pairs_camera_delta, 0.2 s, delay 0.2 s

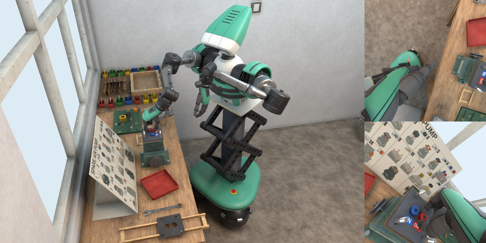R -154 41 1517, 1 73 69, -98 14 -14, 8, tips 15 30 124, 16 60 125, 7 46 62, -10 43 56, -22 42 51. L 43 -83 1531, -68 33 65, -57 -80 -19, 11, tips 69 -88 87, 29 -110 120, 5 -117 127, -18 -109 121, -42 -93 104. Base. Camera 1057, -4 -83 -56

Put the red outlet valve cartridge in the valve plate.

R: position x=+1 y=+2 z=+3 rotation rx=+0.7 ry=+11.3 rz=+7.5 grip=-8 thumb thumb_x=+4 thumb_y=+22 thumb_z=-7 index index_x=+3 index_y=-20 index_z=-8 middle middle_x=+0 middle_y=+0 middle_z=+0 ring ring_x=+0 ring_y=+0 ring_z=+0 little little_x=+0 little_y=+0 little_z=+0 | L: position x=+0 y=+0 z=+0 grip=-1 thumb thumb_x=-1 thumb_y=+1 thumb_z=+0 index index_x=+0 index_y=+1 index_z=+0 middle middle_x=+0 middle_y=+0 middle_z=+0 ring ring_x=+0 ring_y=+0 ring_z=+0 little little_x=+0 little_y=+0 little_z=+1 | base forward=+0 left=+0 turn_left=+0.0
